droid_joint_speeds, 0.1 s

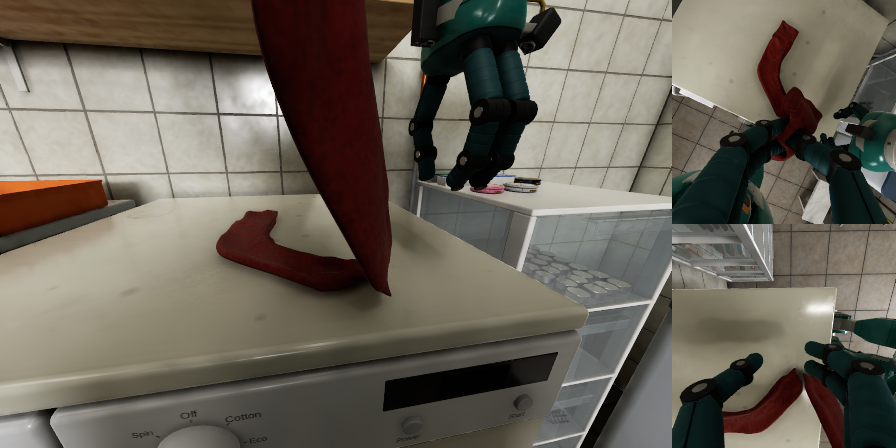R joints 113 73 -69 126 105 -92 -102, 397 -164 104, 0 -1 -100, -100 -3 0, 45, tips 0 -32 146, 12 31 147, -12 30 146. L joints 151 45 -76 115 -66 90 39, 347 -26 247, 30 0 -95, 40 -91 13, 0, tips 0 9 145, 12 -3 147, -12 -3 146. Torso joints 399. Base. Head -10 18. Camera 190 -16 120, 94 -16 -31, -17 -99 0

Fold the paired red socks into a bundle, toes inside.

[0.00, 0.01, 0.00, 0.00, 0.00, 0.00, -0.01, 0.64, 0.000, 0.000, 0.000, 0.000, 0.000, 0.000, 0.000, 0.000, 0.000, -0.13, 0.10, -0.06, 0.04, -0.13, -0.03, -0.11, 1.00, 0.000, 0.000, 0.000, 0.000, 0.000, 0.000, 0.000, 0.000, 0.000, 0.000, 0.000, 0.000, 0.00, 0.00, 0.00]
